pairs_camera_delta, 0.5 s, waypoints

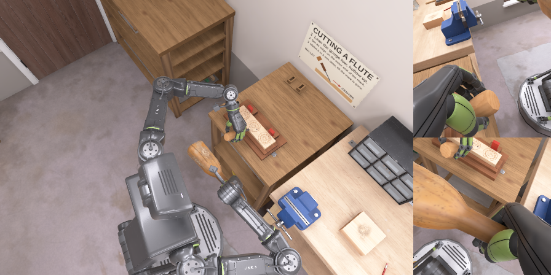R 71 213 1268, -38 39 84, 73 -44 53, 0, tips 13 50 119, 20 41 122, 5 35 117, -11 44 118, -27 46 108. L 111 -4 1430, -27 60 76, -66 -68 30, 32, tips 4 -22 123, 21 -68 125, 5 -70 125, -12 -70 122, -27 -68 109. Base. Camera 2278, -2 -42 -91

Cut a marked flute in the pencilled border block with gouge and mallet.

R: position x=+38 y=-18 z=+27 rotation rx=-1.2 ry=+5.1 rz=+7.6 thumb thumb_x=+10 thumb_y=+29 thumb_z=-17 index index_x=-4 index_y=-29 index_z=-22 middle middle_x=-1 middle_y=+0 middle_z=+0 ring ring_x=+0 ring_y=+0 ring_z=+0 little little_x=+0 little_y=+0 little_z=+0 | L: position x=-1 y=+1 z=+1 grip=-14 thumb thumb_x=+7 thumb_y=-37 thumb_z=-13 index index_x=-1 index_y=+19 index_z=-6 middle middle_x=+0 middle_y=+10 middle_z=-4 ring ring_x=+0 ring_y=+9 ring_z=-2 little little_x=-1 little_y=-1 little_z=+0 | base forward=+0 left=+0 turn_left=+0.0
